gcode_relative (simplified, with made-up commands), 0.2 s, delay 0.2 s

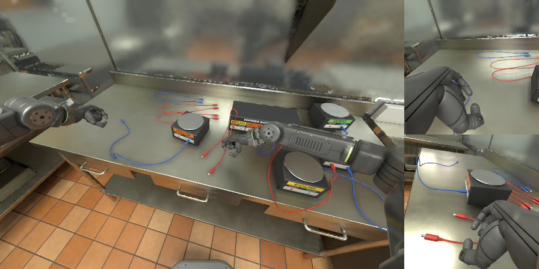R 514 -106 75, -27 38 -88, 81 58 0, 10, tips 15 23 90, 15 55 92, 6 36 62, -8 34 55, -18 33 50. L 562 361 209, 20 -50 -84, -94 -34 -2, 8, tips 15 -25 90, 15 -54 91, 5 -36 62, -8 -34 55, -18 -33 50. Base. Head 0 45. Camera 135 1 567, 71 0 -71, 0 -100 0

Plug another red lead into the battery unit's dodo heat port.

T1 G91 G1 X-2.1 Y3.5 Z-18.7 A0.2 B0.1 C0.9 S9.8
T2 G91 G1 X0.0 Y0.3 Z-0.1 A0.0 B0.0 C0.0 S8.4
